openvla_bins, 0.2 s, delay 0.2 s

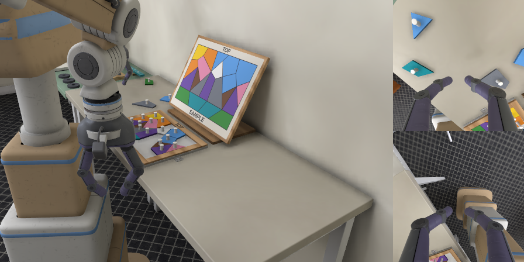R -150 104 611, -2 89 46, -100 2 -8, 23, tips 0 -20 146, 0 20 146. L -314 -201 1374, -3 89 45, 100 6 -5, 23, tips 0 20 146, 0 -20 147. Base. Camera 528, 2 -89 -45

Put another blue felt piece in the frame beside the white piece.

128 128 128 128 128 128 47 128 128 128 128 128 128 110 117 154 128 105 118 47 128 128 128 128 128 128 128 128 128
